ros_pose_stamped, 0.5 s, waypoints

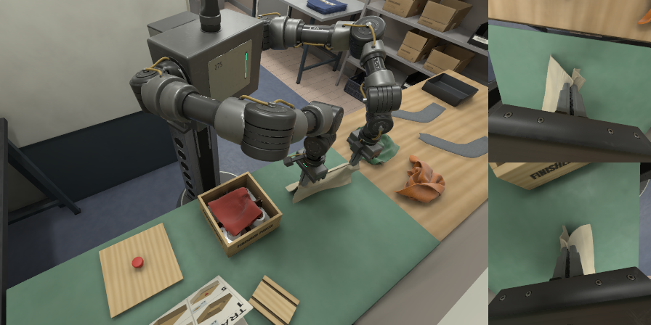R 498 -38 953, 0 0 -100, -90 43 0, 3. L 602 169 952, 0 0 -100, 90 -44 0, 3. Base. Camera 614 -568 1639, -37 52 -77, 79 62 4
right_pose: {position: {x: 0.4982, y: -0.0382, z: 0.9526}, orientation: {x: -0.534, y: 0.846, z: 0.000, w: 0.002}}
right_gripper: {position: 0.0035}
left_pose: {position: {x: 0.6021, y: 0.1692, z: 0.9519}, orientation: {x: 0.848, y: 0.530, z: 0.001, w: 0.002}}
left_gripper: {position: 0.0029}
base: {forward: 0.0000, left: 0.0000, turn_left: 0.000}

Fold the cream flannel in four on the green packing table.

right_pose: {position: {x: 0.5469, y: -0.0611, z: 1.0126}, orientation: {x: -0.533, y: 0.846, z: 0.001, w: -0.001}}
right_gripper: {position: 0.0057}
left_pose: {position: {x: 0.6512, y: 0.1465, z: 1.0116}, orientation: {x: 0.849, y: 0.529, z: 0.002, w: -0.002}}
left_gripper: {position: 0.0000}
base: {forward: 0.0001, left: 0.0000, turn_left: 0.001}
